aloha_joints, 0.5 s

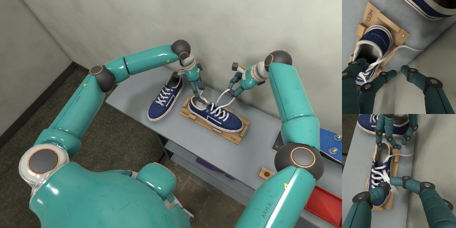R joints 97 32 -85 46 125 -71 16, 612 -36 976, -1 45 -89, 98 18 9, 15, tips 0 -17 146, 12 -8 133, -12 37 146. L joints 78 39 -63 65 -94 72 72, 604 103 901, 14 -29 -95, 85 53 -4, 37, tips 0 12 145, 12 -72 146, -12 -11 147. Torso joints 485. Base. Camera 144 -131 1693, 31 31 -90, 54 -84 -10
[1.369, 0.677, -1.092, 1.140, -1.637, 1.255, 1.254, 0.29, 0.000, 0.012, 0.145, 0.012, -0.072, 0.146, -0.012, -0.011, 0.147, 1.688, 0.561, -1.480, 0.797, 2.174, -1.234, 0.271, 0.12, 0.000, -0.017, 0.146, 0.012, -0.008, 0.133, -0.012, 0.037, 0.146, 0.485, 0.000, 0.000, 0.000]

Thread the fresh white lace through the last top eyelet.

[1.369, 0.677, -1.092, 1.141, -1.637, 1.255, 1.254, 0.29, 0.000, 0.012, 0.145, 0.012, -0.073, 0.146, -0.012, -0.011, 0.147, 1.685, 0.553, -1.479, 0.781, 2.174, -1.238, 0.262, 0.11, 0.000, -0.016, 0.145, 0.012, -0.008, 0.133, -0.012, 0.038, 0.146, 0.485, 0.000, 0.000, 0.000]
